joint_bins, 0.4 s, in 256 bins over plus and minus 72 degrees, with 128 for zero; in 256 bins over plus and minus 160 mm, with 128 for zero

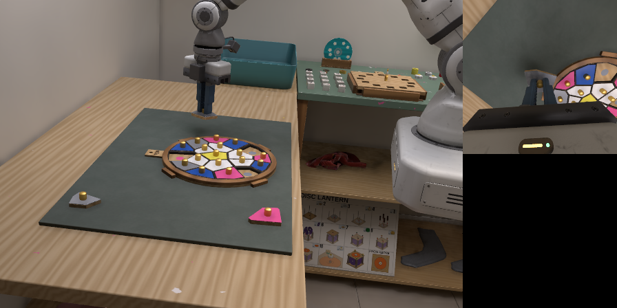R joints 0 39 98 0 42 113, 625 -3 79, 1 0 -100, -92 38 -1, 11. Torso joints 511. Camera 269 1085 447, 23 -89 -39, -96 -28 7

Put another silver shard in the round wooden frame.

117 112 162 129 111 142 1 128
